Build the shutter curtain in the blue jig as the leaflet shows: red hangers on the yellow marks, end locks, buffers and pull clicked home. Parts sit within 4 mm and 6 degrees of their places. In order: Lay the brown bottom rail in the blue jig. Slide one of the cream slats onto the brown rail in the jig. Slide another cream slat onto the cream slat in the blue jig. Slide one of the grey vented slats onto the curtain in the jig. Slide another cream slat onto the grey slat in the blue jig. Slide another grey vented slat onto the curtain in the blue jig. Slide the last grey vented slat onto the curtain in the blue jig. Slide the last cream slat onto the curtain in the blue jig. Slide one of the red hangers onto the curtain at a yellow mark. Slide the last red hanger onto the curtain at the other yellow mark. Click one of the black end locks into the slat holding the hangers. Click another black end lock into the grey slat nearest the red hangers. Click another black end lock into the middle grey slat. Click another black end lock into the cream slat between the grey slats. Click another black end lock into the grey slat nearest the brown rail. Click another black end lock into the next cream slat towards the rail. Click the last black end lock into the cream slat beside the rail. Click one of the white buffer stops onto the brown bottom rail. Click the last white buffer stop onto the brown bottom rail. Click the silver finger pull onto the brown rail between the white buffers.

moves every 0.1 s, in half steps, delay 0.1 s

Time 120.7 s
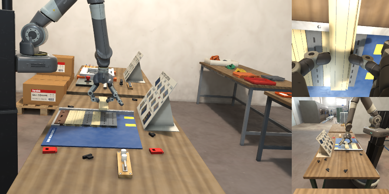C514 R449617676504600502600496505036t500468658i530602674m500527660r470605672e418453666

R547500409498598498500
R545502409498596500500e514512474
R545502409500596500500e518516472
R543504407500598498500
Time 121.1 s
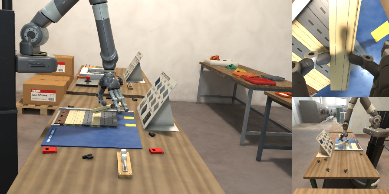C514 R459617655504600498575496434036t500468658i530602674m500527660r470605672e421456659

R543504409498596498500
R541506411498596500500
R541506413498596500500
R539510410498596498500
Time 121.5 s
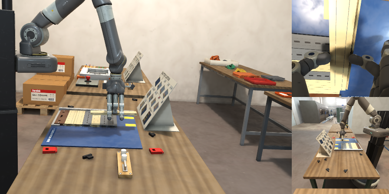C514 R469618634501600496508496400036t500468658i530602674m500527660r470605672e427461656

R537512412498596498500
R535516414498596498500e538550488
R533520414498594498500e538554486
R527522414500594500500
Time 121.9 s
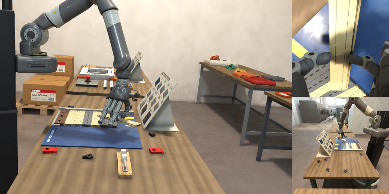C514 R477621615498600496436496423036t500468658i530602674m500527660r470605672e436471655

R523522428500584500500
R519522444498566498500
R510526464498544498500
R504534486498524498500
